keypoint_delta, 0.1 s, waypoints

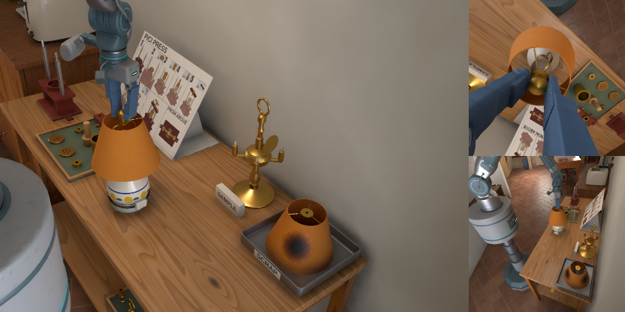R -251 651 1043, 0 100 -1, -87 0 50, 25. Base. Camera 948, 4 59 80, 100 -7 0

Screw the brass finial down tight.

R501502502475501509526501493 B500499501
